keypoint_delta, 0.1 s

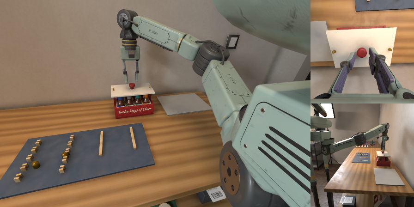R -109 241 662, 0 100 -1, -97 0 -23, 35. Base. Camera 418, 2 50 87, 100 -3 0

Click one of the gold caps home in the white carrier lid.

R489472484501500492499500508 B500500500
